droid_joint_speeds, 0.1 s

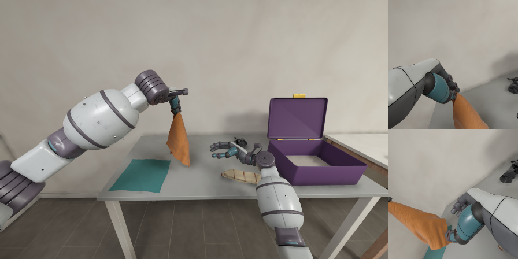R joints 62 11 2 83 75 -63 28, 889 -110 967, 0 99 -16, 100 0 0, 52, tips 22 22 153, 30 94 155, 6 94 154. L joints 105 34 -54 102 30 -76 61, 904 86 1193, 48 -15 -87, -88 -8 -47, 0, tips 20 -49 154, 33 -60 154, 5 -62 155. Torso joints 403. Base. Head 0 24. Camera 240 0 1388, 91 0 -41, 0 -100 0

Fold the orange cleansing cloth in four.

[0.00, 0.00, 0.00, 0.01, 0.00, 0.00, 0.01, 0.56, 0.000, 0.000, 0.000, 0.000, 0.000, 0.000, 0.000, 0.000, 0.000, 0.02, 0.07, 0.05, -0.04, 0.36, 0.21, -0.37, 1.00, 0.000, 0.000, 0.000, 0.000, 0.000, 0.000, 0.000, 0.000, 0.000, -0.002, 0.000, 0.000, 0.00, 0.00, 0.00]
